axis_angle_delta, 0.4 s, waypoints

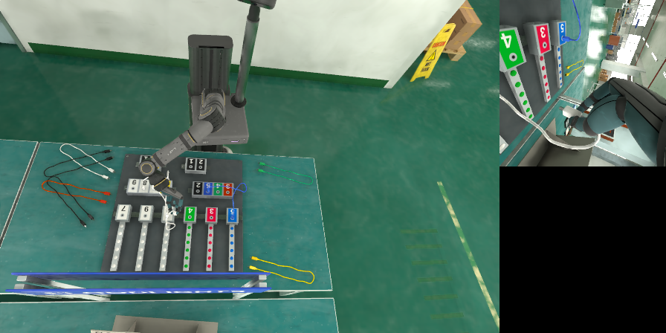R 581 -199 207, 77 -11 -63, 13 99 0, 2, tips 14 30 104, 13 49 105, 5 38 52. Base. Camera 973 -115 1366, -44 20 -88, 14 98 15

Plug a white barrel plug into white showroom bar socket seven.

position: 0.0 0.1 0.0; rotation: -0.17 0.77 -0.62 0.1; gripper: 0.0; thumb: 0.0 1.6 -0.6; index: 0.3 -1.6 -0.7; middle: 0.0 0.0 0.0
base: 0.0 0.0 0.0
